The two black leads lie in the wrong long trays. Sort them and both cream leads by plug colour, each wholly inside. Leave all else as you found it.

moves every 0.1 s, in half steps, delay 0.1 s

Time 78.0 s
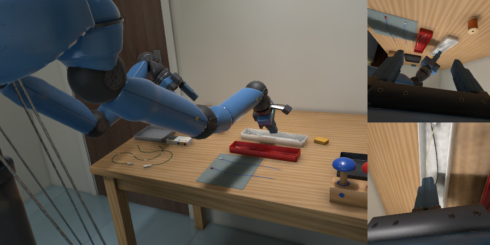C521 R573643563534585541470551419000e502589477 L497605569566571474538498592094e412602532

R500514500
R501506498
hold
hold
hold
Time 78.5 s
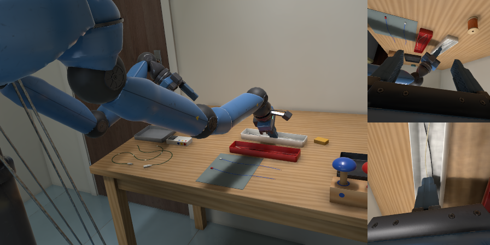C521 R573646563534585541470551420000e503589477 L497605569566571474538498592094e412602532

R500498500500500500519
hold
hold
hold
hold
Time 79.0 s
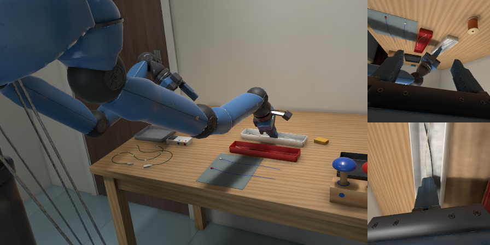C521 R573646563534585541470551420012e503588477 L497605569566571474538498592094e412602532

R498502499
hold
hold
hold
hold
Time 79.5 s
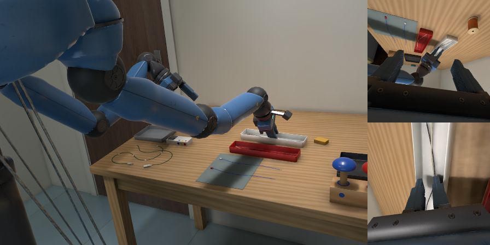C521 R573646563534585541470551420018e503588477 L497605569566571474538498592094e412602532

R497490498
R494476494
R494460491
R492452487
R492456490
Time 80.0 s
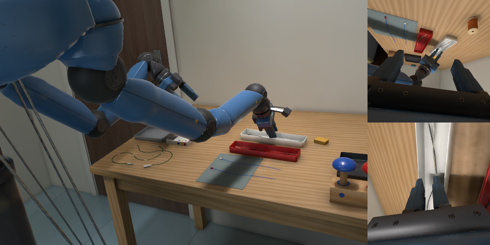C521 R572640561534584541470551420019e501592475 L497605569566571474538498592094e412602532

R494470494
R498484496
hold
hold
hold
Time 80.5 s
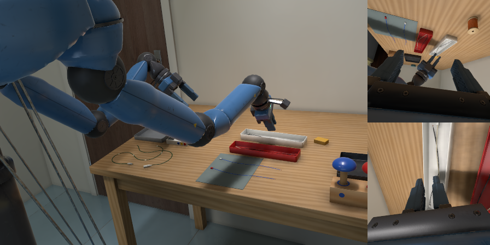C521 R571634560534585541470551420019e500593474 L497605569566571474538498592094e412602532

R490482486499500502540
R479464470496500502540
R467446452492500504540
R457432441491500506540
R455426434491500506540
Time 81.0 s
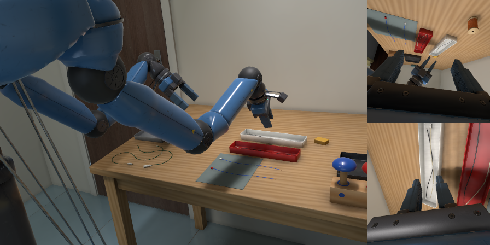C521 R564623550532587538469547417044e498599471 L497605569566571474538498592094e412602532

R455428434490500508540
R463442447493500507535
R474460464494500506500
R487478480
hold
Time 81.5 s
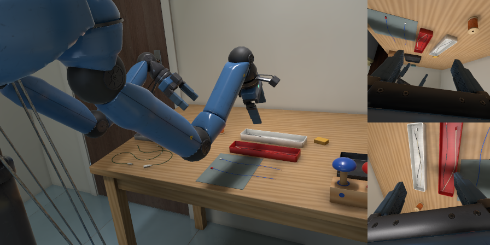C521 R556609538528590533467541415094e497601468 L497605569566571474538498592094e412602532

hold
hold
hold
hold
hold
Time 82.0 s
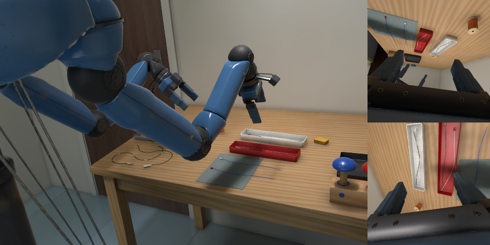C521 R556609538527591532467540415094e497601469 L497605569566571474538498592094e412602532

hold
hold
hold
hold
hold
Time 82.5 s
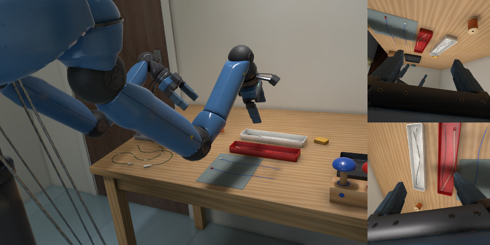C521 R556609538527591532467540415094e497601469 L497605569566571474538498592094e412602532

done
